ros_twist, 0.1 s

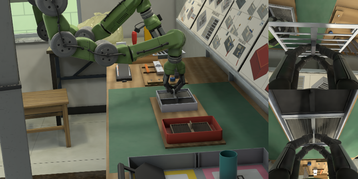R 595 -124 896, 6 30 -95, -97 24 1, 1, tips 18 -7 147, 18 10 146, -18 7 146, -18 -6 146. L 608 23 1074, 44 -5 -89, 13 99 0, 5, tips 19 11 145, 18 -10 146, -18 -8 146, -18 8 146. Base. Camera -111 -1918 1482, 27 92 -29, 95 -29 -5

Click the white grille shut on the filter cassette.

right_twist: {linear: {x: 0.000, y: 0.000, z: 0.000}, angular: {x: 0.00, y: 0.00, z: 0.00}}
right_gripper: {position: 0.004}
right_thumb: {thumb_x: 0.000, thumb_y: -0.018, thumb_z: -0.009}
right_index: {index_x: 0.000, index_y: 0.000, index_z: 0.000}
right_middle: {middle_x: 0.000, middle_y: 0.019, middle_z: -0.009}
right_ring: {ring_x: 0.000, ring_y: -0.019, ring_z: -0.009}
left_twist: {linear: {x: 0.000, y: 0.000, z: 0.000}, angular: {x: 0.00, y: 0.00, z: 0.00}}
left_gripper: {position: 0.000}
left_thumb: {thumb_x: 0.000, thumb_y: 0.000, thumb_z: 0.000}
left_index: {index_x: 0.000, index_y: 0.000, index_z: 0.000}
left_middle: {middle_x: 0.000, middle_y: 0.000, middle_z: 0.000}
left_ring: {ring_x: 0.000, ring_y: 0.000, ring_z: 0.000}
cmd_vel: {linear: {x: 0.000, y: 0.000}, angular: {z: 0.00}}
